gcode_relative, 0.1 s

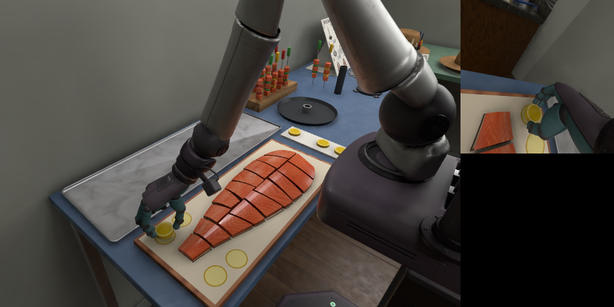R 413 316 46, 1 2 -100, 52 85 2, 37, tips 15 21 124, 23 73 126, 7 73 125, -10 41 59, -21 40 54. Base. Camera 21 580 571, 51 -64 -57, -77 -63 2

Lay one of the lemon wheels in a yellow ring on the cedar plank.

G91 G1 X-0.3 Y-0.1 Z-1.2 A0.0 B0.0 C0.0 S22.5
